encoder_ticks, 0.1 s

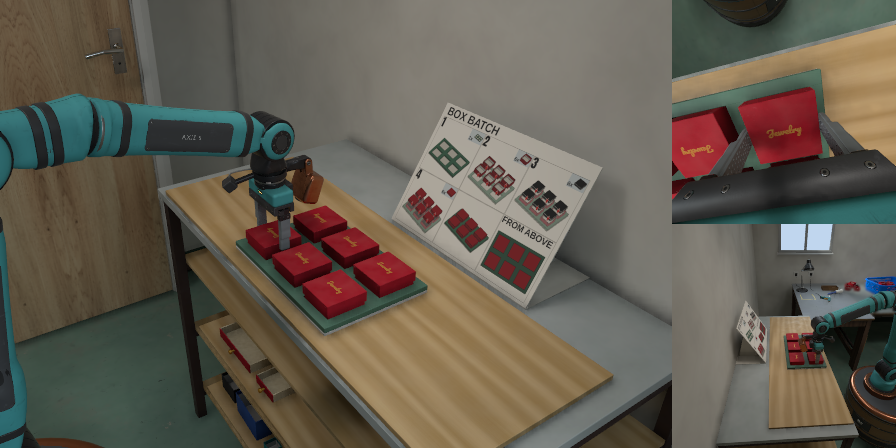R joints -23 4 104 0 72 9, 633 240 60, 0 0 -100, -24 97 0, 88. Camera 348 -932 780, 30 81 -50, 94 -34 0
1789,2088,3235,2048,2867,2152,88

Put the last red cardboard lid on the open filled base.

1788,2088,3237,2048,2865,2152,86
